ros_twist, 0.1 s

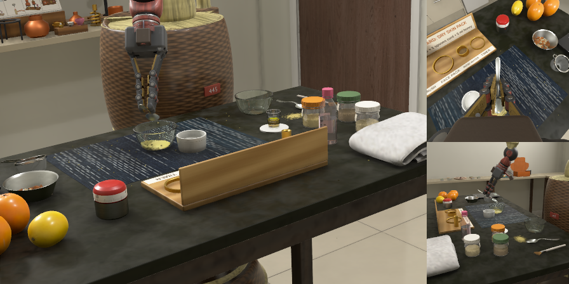R 402 -379 127, 38 -39 -84, -71 -70 0, 7. Camera 1656 -1291 540, -71 63 -32, 68 73 -6

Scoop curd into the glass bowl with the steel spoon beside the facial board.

twist: {linear: {x: 0.043, y: -0.032, z: -0.068}, angular: {x: 0.75, y: 0.74, z: 0.00}}
gripper: {position: 0.000}
